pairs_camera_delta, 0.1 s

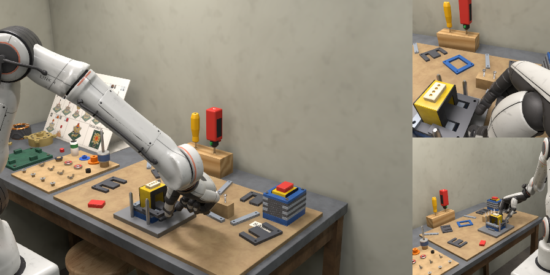R -82 190 1367, -39 69 61, 65 -27 71, 8, tips 21 45 177, 23 88 178, 8 62 105, -14 57 94, -30 56 85. Base. Camera 1496, -2 -94 -33

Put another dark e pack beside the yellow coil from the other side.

position x=-6 y=-2 z=+5 rotation rx=-0.1 ry=+0.1 rz=-0.2 grip=+1 thumb thumb_x=+0 thumb_y=+0 thumb_z=+0 index index_x=+0 index_y=+0 index_z=+0 middle middle_x=+0 middle_y=+0 middle_z=+0 ring ring_x=+0 ring_y=+0 ring_z=-1 little little_x=+0 little_y=+0 little_z=+0 | base forward=+0 left=+0 turn_left=+0.0
